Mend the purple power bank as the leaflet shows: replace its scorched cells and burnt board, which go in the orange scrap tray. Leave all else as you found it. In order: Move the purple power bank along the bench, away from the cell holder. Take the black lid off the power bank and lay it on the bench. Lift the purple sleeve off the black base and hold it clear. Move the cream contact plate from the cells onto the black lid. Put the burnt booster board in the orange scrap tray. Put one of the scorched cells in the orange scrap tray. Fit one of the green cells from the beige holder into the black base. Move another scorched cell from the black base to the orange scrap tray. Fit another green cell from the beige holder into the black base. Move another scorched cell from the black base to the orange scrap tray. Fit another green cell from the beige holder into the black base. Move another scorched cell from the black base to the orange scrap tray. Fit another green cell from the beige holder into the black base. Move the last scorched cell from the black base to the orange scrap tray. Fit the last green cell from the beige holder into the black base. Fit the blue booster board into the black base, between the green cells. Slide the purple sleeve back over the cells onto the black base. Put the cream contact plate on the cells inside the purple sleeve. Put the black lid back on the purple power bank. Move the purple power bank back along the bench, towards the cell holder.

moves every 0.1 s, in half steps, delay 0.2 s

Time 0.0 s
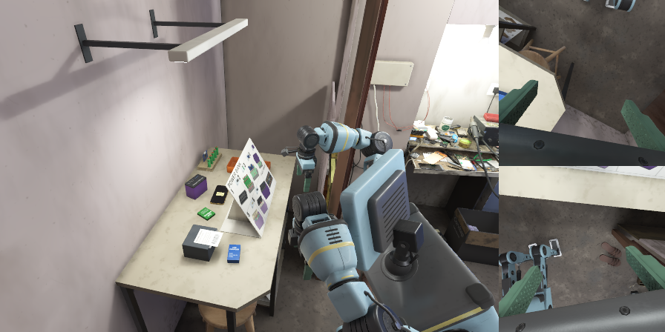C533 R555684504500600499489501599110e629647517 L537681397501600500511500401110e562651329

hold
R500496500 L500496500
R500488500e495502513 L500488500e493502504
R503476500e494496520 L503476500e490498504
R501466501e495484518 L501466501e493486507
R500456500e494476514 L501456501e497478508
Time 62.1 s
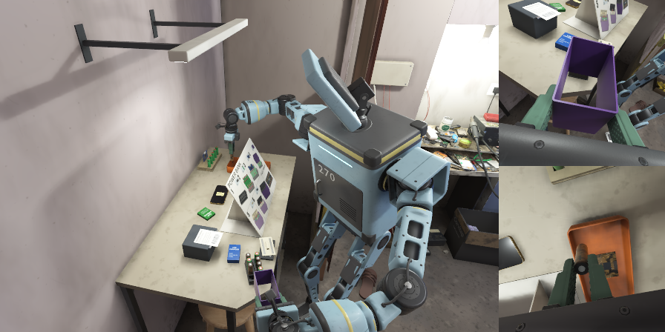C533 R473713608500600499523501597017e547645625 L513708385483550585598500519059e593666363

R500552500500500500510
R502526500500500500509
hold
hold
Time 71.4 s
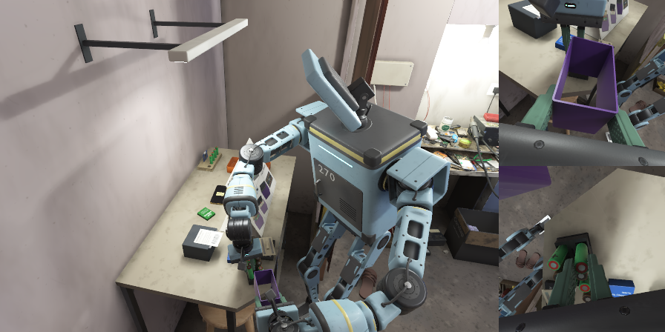C533 R497723424513599508403514481017e500650494 L513708385483550585598500519059e593666363

R498502496
R502502500495500507500
R506504501491500513500
hold
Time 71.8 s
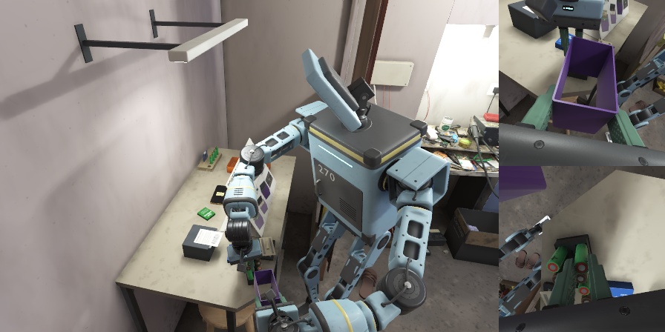C533 R497724423510599506403512481017e500650494 L513708385483550585598500519059e593666363

R502500502498500502500
hold
hold
R504504504497500506500e495488507
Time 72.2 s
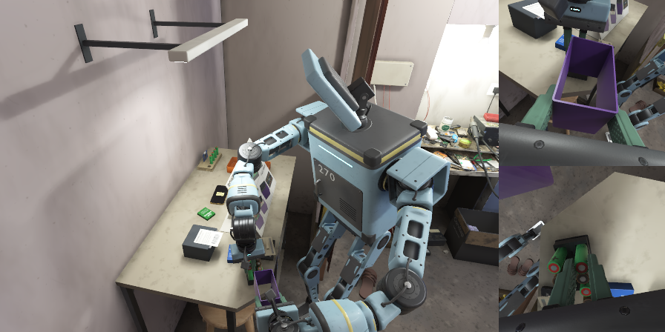C533 R498725423506600504402507480017e498649496 L513708385483550585598500519059e593666363

R509508505493500513500
R507512505495500509500
R502514504498500502510
R500510502500500500507
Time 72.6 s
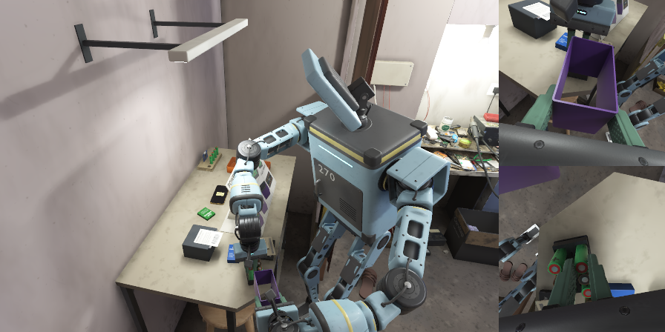C533 R498726424500600500402500480017e497647498 L513708385483550585598500519059e593666363

hold
hold
R502498500
R500482500
R502462504
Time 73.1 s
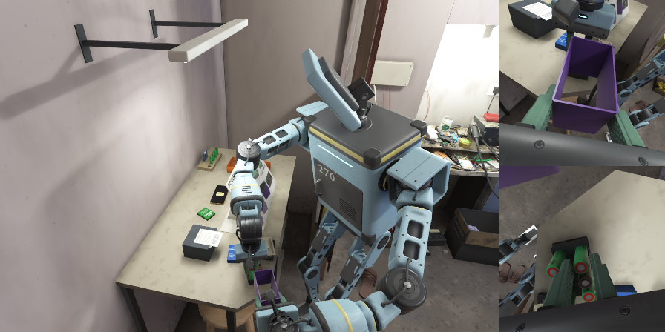C533 R498727424500600500402500480024e497648498 L513708385483550585598500519059e593666363

R516456519
R532460535
R534470539e481470530
R527484531e486478521
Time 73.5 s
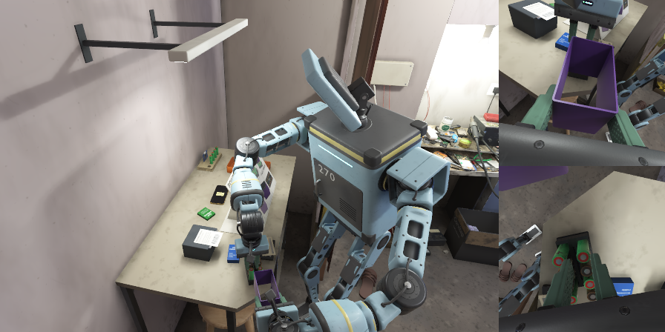C533 R501720427500600500402500480024e494643502 L513708385483550585598500519059e593666363

R516494517e493490511
hold
R500498500
hold
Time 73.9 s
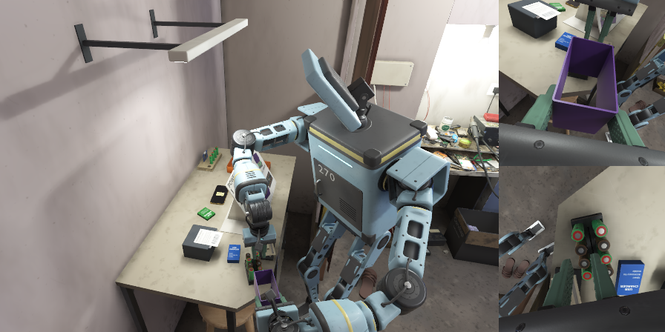C533 R506717433499600500402499480024e492639505 L513708385483550585598500519059e593666363

R500504500
R499518494500502498500
R499532490
R499534492500502500500
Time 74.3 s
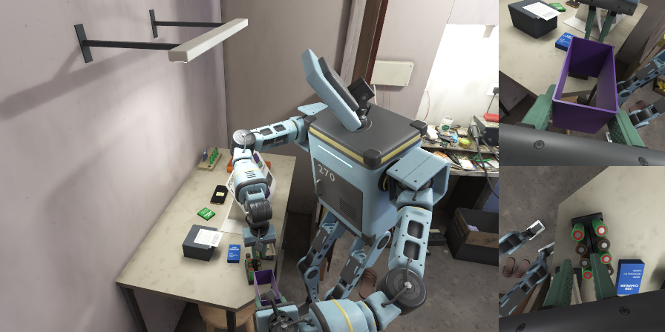C533 R506717433500600500402500480024e492640505 L513708385483550585598500519059e593666363

R500532496
R500530498
R500528500
R500516500
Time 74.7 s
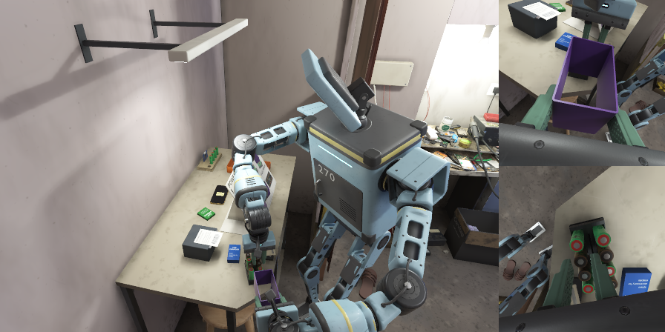C533 R506724431500600500402500482024e493645503 L513708385483550585598500519059e593666363

hold
R500500500
R500500500500500500485
hold
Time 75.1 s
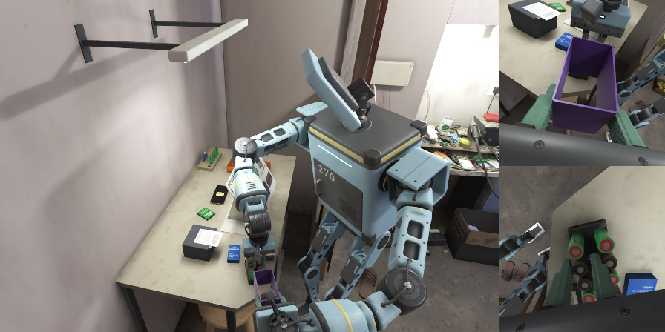C533 R506728431500600500402500482024e493647503 L513708385483550585598500519059e593666363

hold
hold
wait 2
R500490502
R500478502
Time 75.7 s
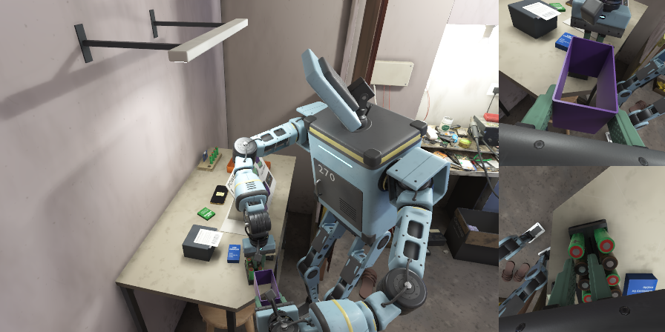C533 R506728431500600500402500482017e493647503 L513708385483550585598500519059e593666363

R500458500e498470502
R500438500e496458504
R498414500e493448509
R491406507502504500500e492448517
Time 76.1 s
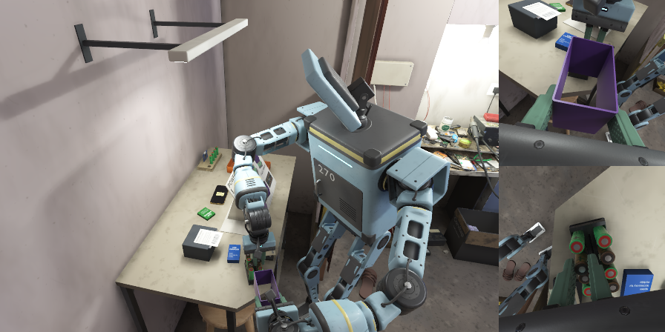C533 R506721431500600500402500482017e493641504 L512708385483550585598500519059e593666363

R462418526502512500500e484454538
R434444547500520500500e478468558
R416466561500526498500e473480569
R412468563500528500500
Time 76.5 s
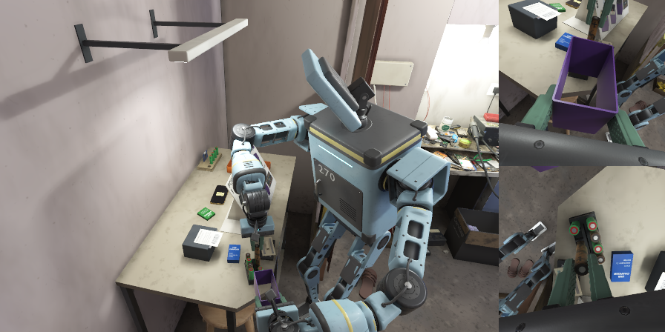C533 R500703435500600500401500488017e489632512 L513708385483550585598500519059e593666363

R416476565502528500500
R418472566500528500500
R423476572500530500500e489486569
R425478578500532500500e493484571
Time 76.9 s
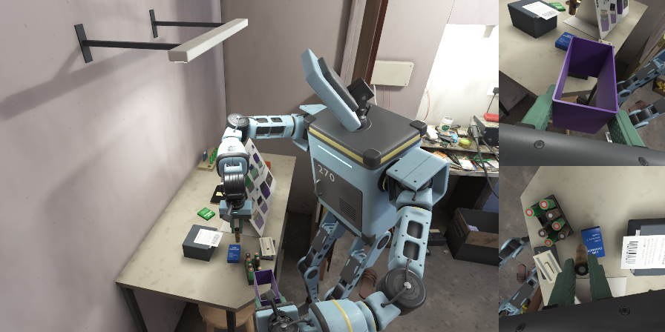C533 R481696449500600500400500509017e484629527 L512708385483550585598500519059e594666363

R432476585502532502500e495486575
R441480592502532500500e498490579
R451482597502532500500e502492584
R459480598500532500500e506494586
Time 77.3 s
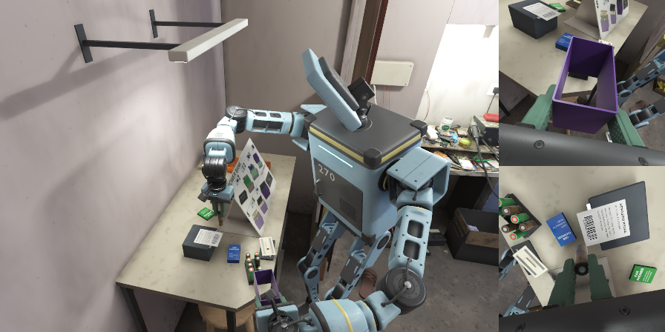C533 R466691467500600500406500533017e483626544 L513708385483550585598500519059e593666363

R470486601500532500500e513496589
R477490609500534500500e519496595
R487490610502532500500
R497494609502530500500
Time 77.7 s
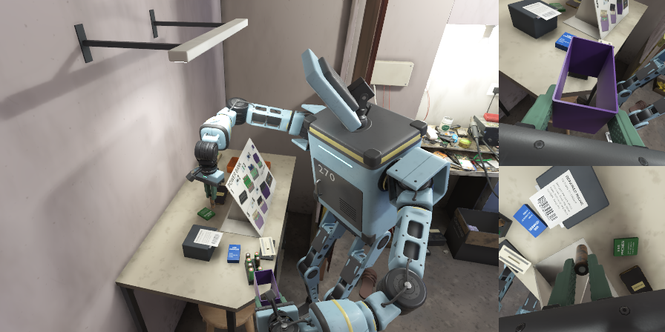C533 R458687490500600499417500556017e486625565 L512708385483550585598500519059e593666363

R505494608500530500500
R511496609500530500500
R517498607502528500500
R521500607502526498500
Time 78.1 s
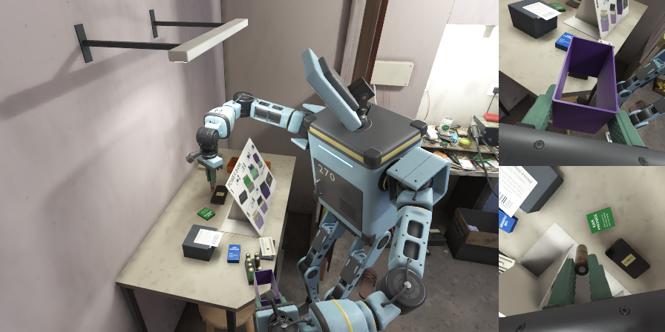C533 R457686514500600499432500574017e494627586 L512708385483550585598500519059e593666363

R521500608500528498500
R521500608500528500500
R523498608502528500500
R523498608502528500500
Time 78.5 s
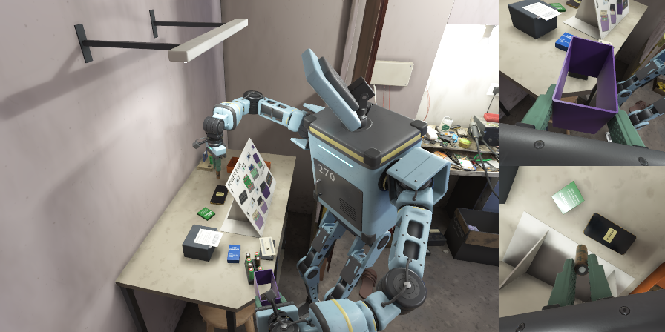C533 R462686538500600499450501586017e508634604 L513708385483550585598500519059e593666363

R521500606500526500500
R519502607500526500500
R521506608502528500500e574538539
R519512609502530500500e569544531 Le502494496
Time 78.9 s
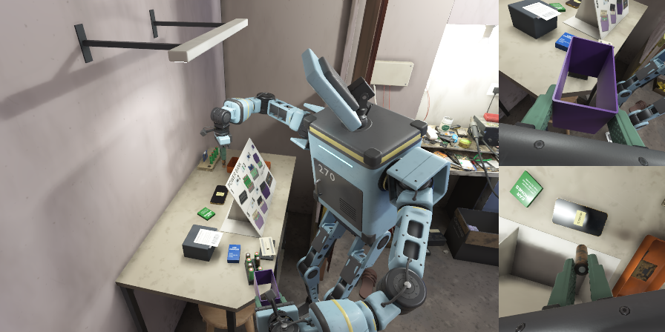C533 R467686562500600499469501595017e525641617 L513708385483550585598500519059e593666363

R517520607500530500500
R514524605500528500500
R514538603502530500500
R510542600502530500500e552524513
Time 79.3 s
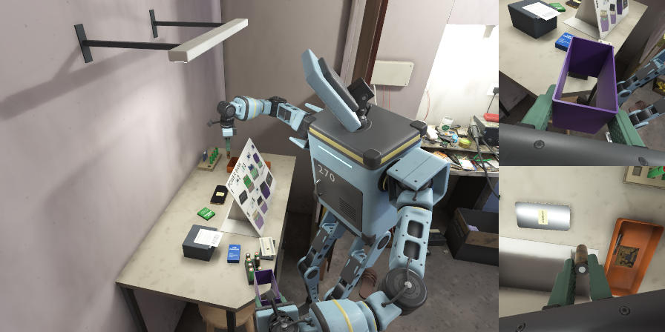C533 R471689586500600499491501600017e540649623 L512707385483550585598500519059e593665362

R507548596502528500500e543522508
R507554592500528500500e533518505
R505550576500524500500
R503540554500518502500
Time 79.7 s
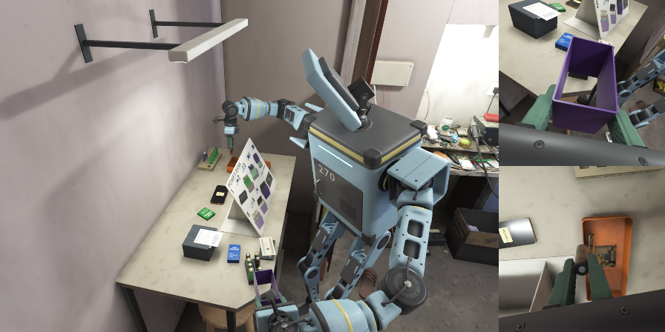C533 R473700607500600500513500599017e549653625 L513708385483550585598500519059e593665363

R501522528
R501506508502502500500
hold
hold
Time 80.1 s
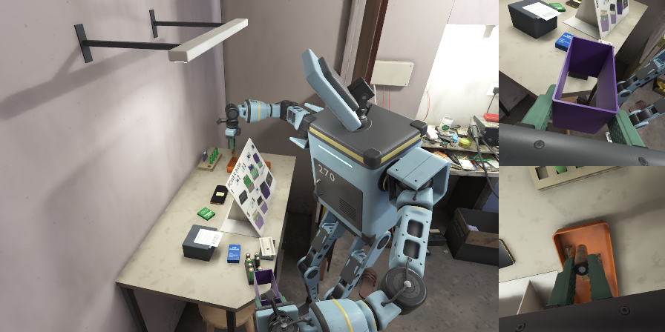C533 R474707618500600499523501597017e551654625 L513708385483550585598500519059e593665362

hold
hold
R500524500
R500552498
R500574498e498510500
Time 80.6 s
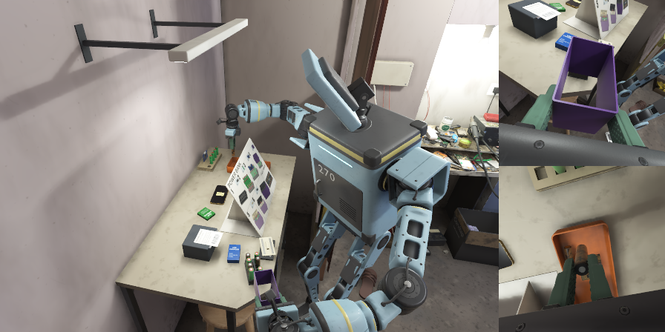C533 R474707617500600500524500597017e551654625 L513708385483550585598500519059e593665362

R500580500e496512498
R500566500498500500500e495510494
R502548500498500500510
R500524498500500502508
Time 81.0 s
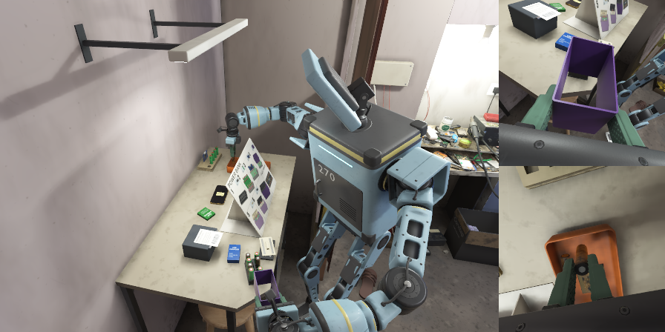C533 R474723617501600500524499597017e550656624 L513708385483550585598500519059e593666362

hold
hold
hold
hold
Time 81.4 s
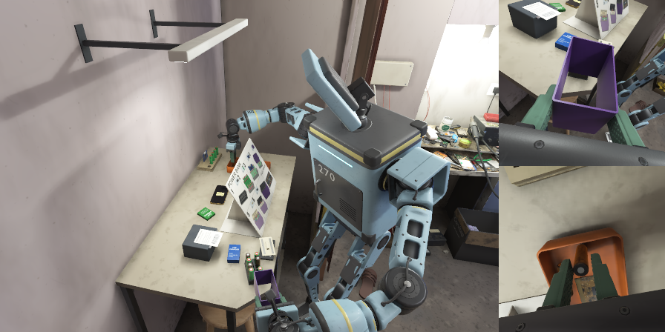C533 R474728617500600500524500597025e550656624 L513708385483550585598500519059e593665363

R500476502
R494452503
R472442505500502500500
R445446509500506498500
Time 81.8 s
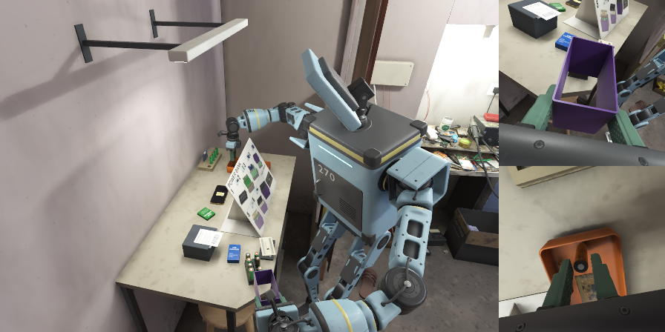C533 R474723618500600500524500597025e550655625 L513708385483550585598500519059e593665363

R421460514500508498500
R409480515500508500500
R407498517500510500500
R409508519500510500500
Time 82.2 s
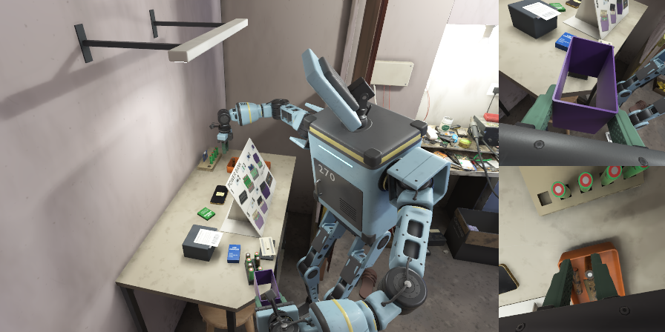C533 R458714620500600500529500596025e535648621 L512708385483550585598500519059e593665363

R425512515500508500500
R445514511
R473510507502502502500
R492504503
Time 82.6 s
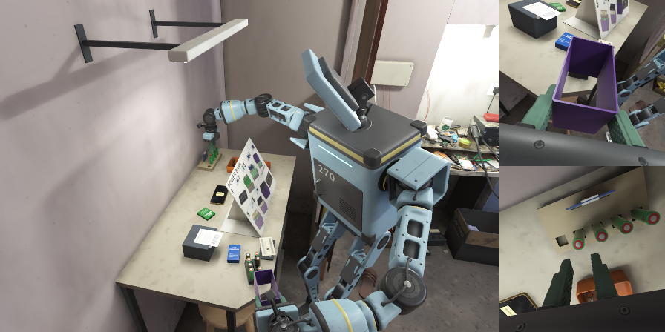C533 R442716623501600499534501594025e515640610 L512708385483550585598500519059e593665363

hold
hold
R500514500
R500528500
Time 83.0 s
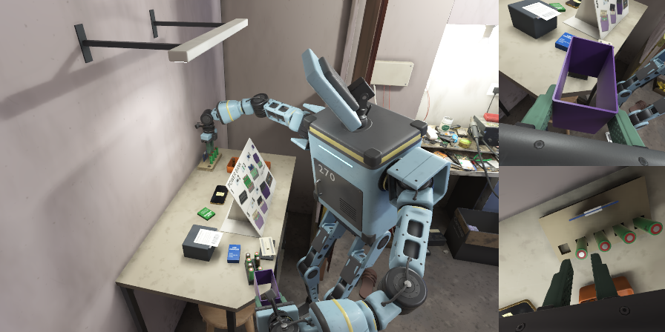C533 R441716624500600500535500594025e514640609 L513708385483550585598500519059e593665363

R500532502
R500530500e493512493
R500528500
R500524502
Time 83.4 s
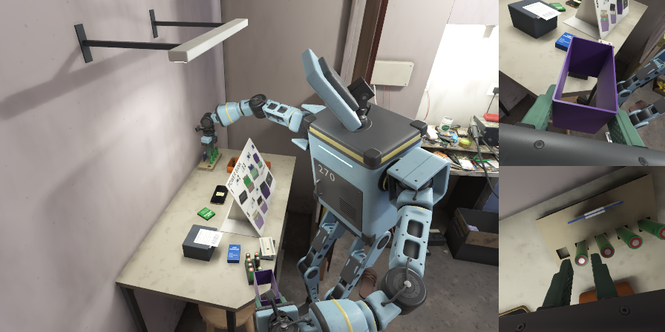C533 R440723624500600500534500594025e512641608 L513708385483550585598500519059e593665363

R500512500
hold
R500500500
R500500500500500500484
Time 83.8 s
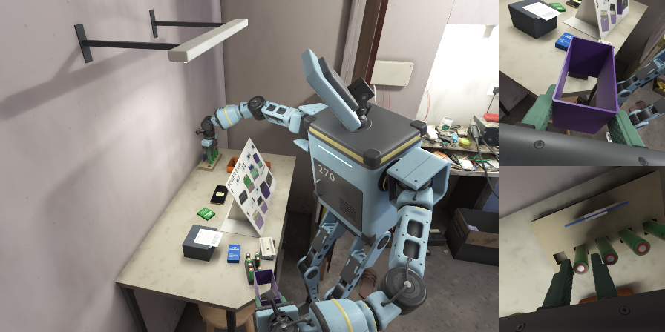C533 R441726624500600500534500594025e511642607 L512708385483550585598500519059e593665362

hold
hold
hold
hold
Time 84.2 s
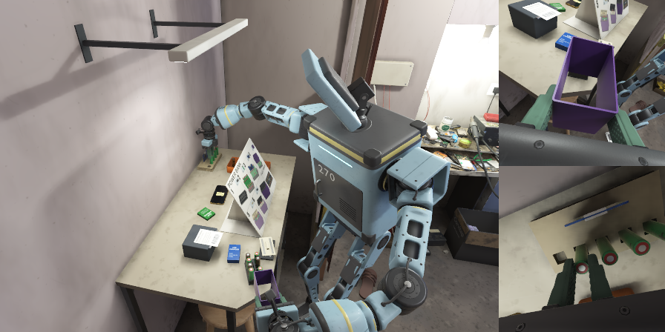C533 R441726624500600500534500594017e511642607 L513708385483550585598500519059e593665362

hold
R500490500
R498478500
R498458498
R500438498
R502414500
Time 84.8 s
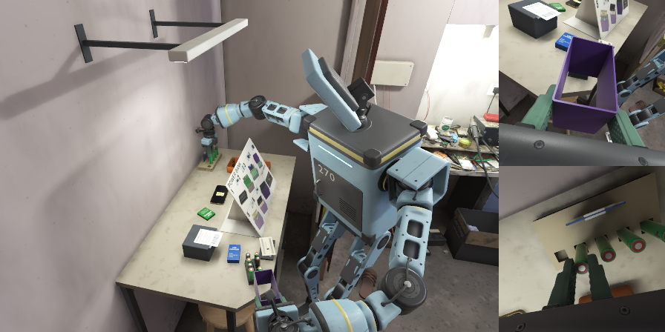C533 R440721624500600500534500594018e512641608 L512708385483550585598500519059e593665362

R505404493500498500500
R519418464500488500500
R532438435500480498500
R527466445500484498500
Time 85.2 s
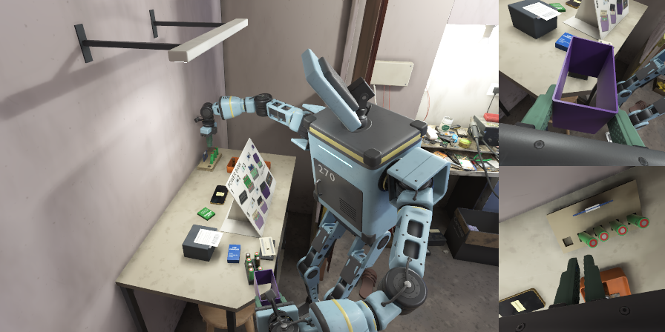C533 R442702620499600500531501595008e520640614 L513708385483550585598500519059e593665362

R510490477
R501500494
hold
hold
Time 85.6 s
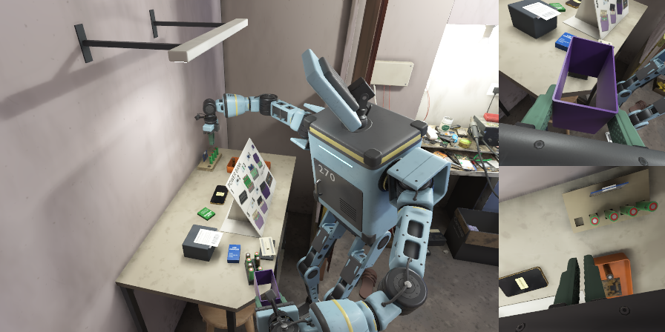C533 R446698613500600500524500597008e523641616 L513708385483550585598500519059e593665362

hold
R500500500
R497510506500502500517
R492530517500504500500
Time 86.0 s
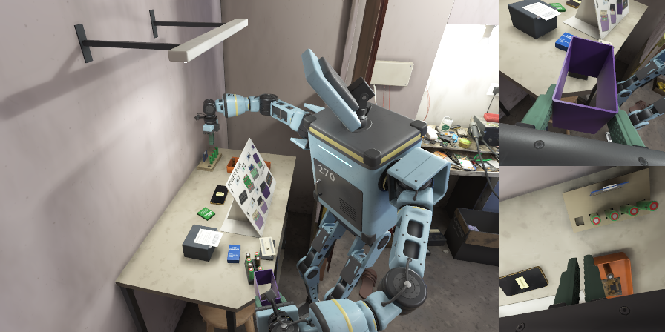C533 R446698613500600500524500597008e523641616 L513708385483550585598500519059e593665362

R489550527500508500500
R483568536500512500500
R484570538500512500500
R487556531500510500500
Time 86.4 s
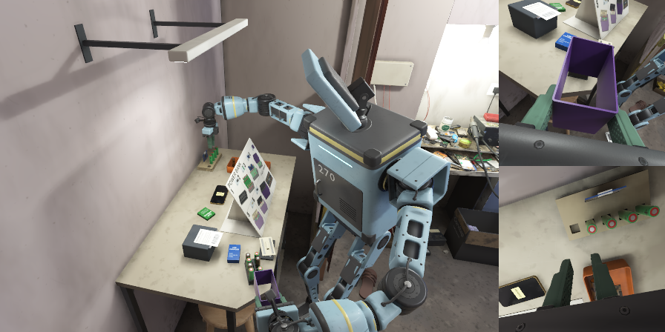C533 R443708619500600500530500595025e519641613 L513708385483550585598500519059e593665362

R492534521
R497514508
hold
hold
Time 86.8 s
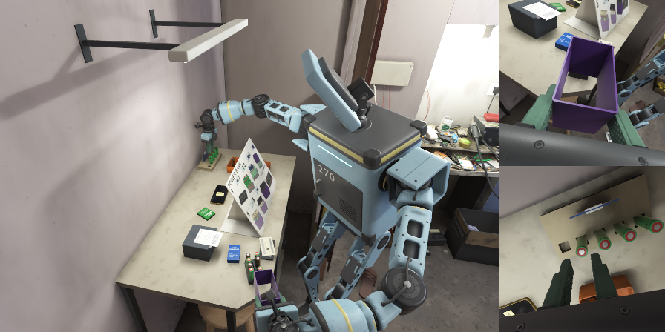C533 R441716623500600499534500594025e514641610 L512708385483550585598500519059e593665362

hold
R498514500502502500500
R496528500
R498532500
R500528500
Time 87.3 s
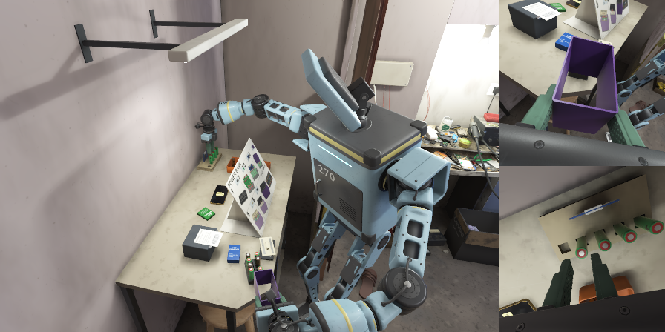C533 R441718623500600500535500594025e513641609 L513708385483550585598500519059e593665362

R500526500
R500524502
R500516500
hold
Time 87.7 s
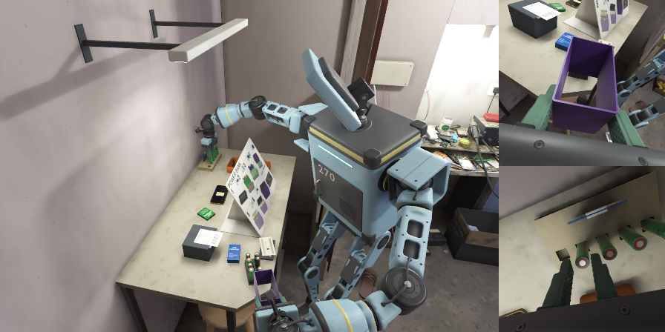C533 R441725623500600500535499594025e511643607 L513708385483550585598500519059e593665362

hold
R500498500500500500484
hold
hold
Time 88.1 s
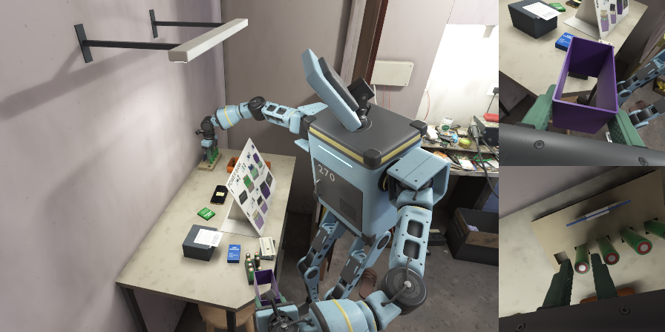C533 R441726623500600501535499594023e511643607 L513708385483550585598500519059e593665362

hold
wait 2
R500490500
R500478500
R500458500
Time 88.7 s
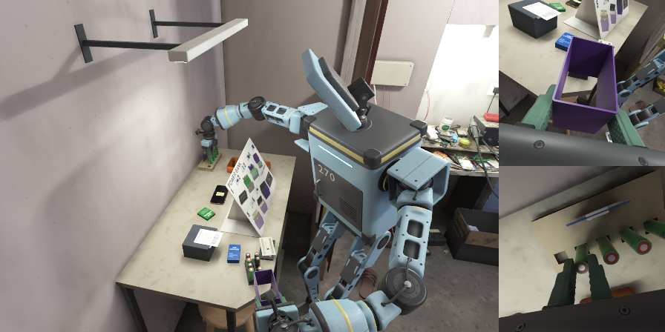C533 R441726623500600501535499594017e511643607 L513708385483550585598500519059e593665362

R500440500
R500416500
R503404494500498500500
R519418464500490500500
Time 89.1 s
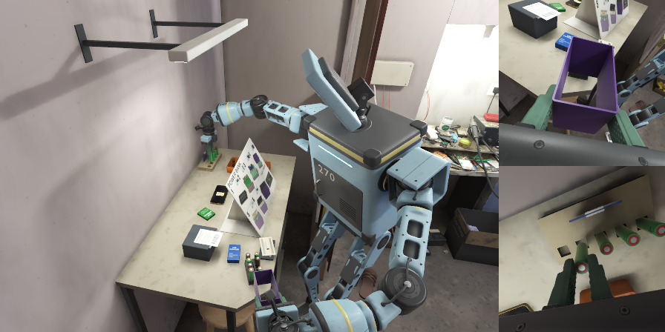C533 R440715623500600500535500594017e515641610 L513708385483550585598500519059e593665362

R534436432500480500500
R538456414500474500500
R539470404500472498500
R534476398498470498500
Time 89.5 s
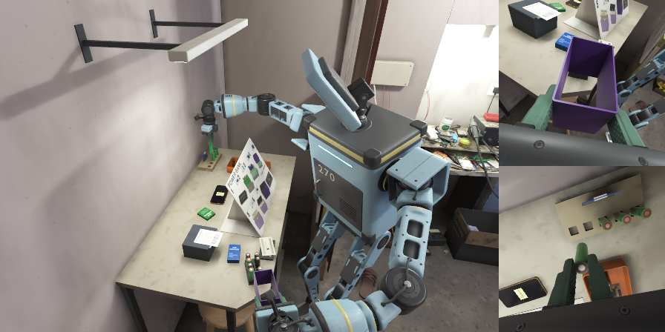C533 R445698613499600501525500597017e524641616 L513708385483550585598500519059e593665362

R530480393498468498500
R523484391498470498500
R517488390500470498500
R509492391500470498500
